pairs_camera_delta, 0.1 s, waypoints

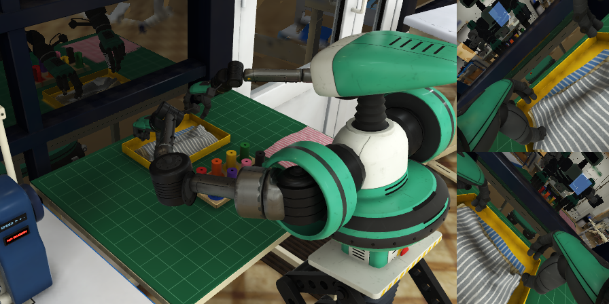R -105 -131 1725, -15 74 66, -84 -45 31, 33, tips 15 22 124, 24 71 126, 7 71 125, -10 40 66, -21 39 59. L -242 -27 1635, -15 74 66, 60 60 -53, 54, tips 15 -12 124, 24 -81 125, 6 -82 125, -10 -40 66, -22 -39 59. Base. Camera 1764, 4 -82 -57

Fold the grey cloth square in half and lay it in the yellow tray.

R: position x=+2 y=-9 z=-8 rotation rx=-0.2 ry=+0.1 rz=-0.4 grip=+1 thumb thumb_x=+0 thumb_y=+0 thumb_z=+0 index index_x=+0 index_y=+0 index_z=-1 middle middle_x=+0 middle_y=+1 middle_z=+1 ring ring_x=+0 ring_y=+0 ring_z=+0 little little_x=+1 little_y=+0 little_z=-1 | L: position x=+0 y=+0 z=+0 rotation rx=+0.2 ry=+0.3 rz=+0.4 grip=+1 thumb thumb_x=+0 thumb_y=+0 thumb_z=-1 index index_x=+0 index_y=-1 index_z=+0 middle middle_x=+0 middle_y=+0 middle_z=+0 ring ring_x=+0 ring_y=+0 ring_z=-1 little little_x=+1 little_y=+0 little_z=-1 | base forward=+0 left=-1 turn_left=+0.0
